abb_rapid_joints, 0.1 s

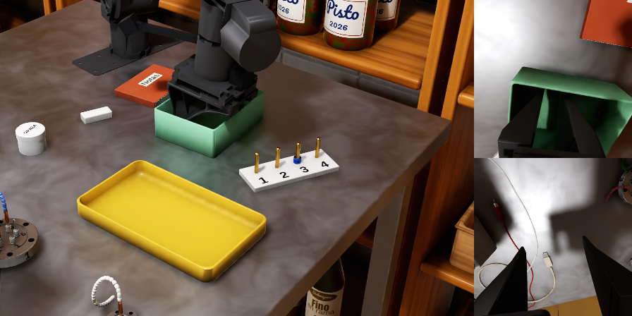R joints 0 30 69 86 89 1, 399 -294 115, -9 2 -100, 2 100 1, 75. L joints 18 17 110 59 87 28, 302 192 22, -11 -2 -99, -19 98 1, 21. Camera 956 -425 547, -55 62 -55, 73 68 3
T_ROB_R: MoveAbsJ [0.3,30.3,68.5,86.2,89.1,1.4], vmax, fine, tool0;
T_ROB_R: g_MoveTo 75.0;
T_ROB_L: MoveAbsJ [17.7,16.6,110.2,59.2,87.1,28.5], vmax, fine, tool0;
T_ROB_L: g_MoveTo 21.0;

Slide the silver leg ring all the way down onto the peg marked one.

T_ROB_L: MoveAbsJ [18.1,15.9,111.7,58.3,87.1,28.9], vmax, fine, tool0;
T_ROB_L: g_MoveTo 17.0;
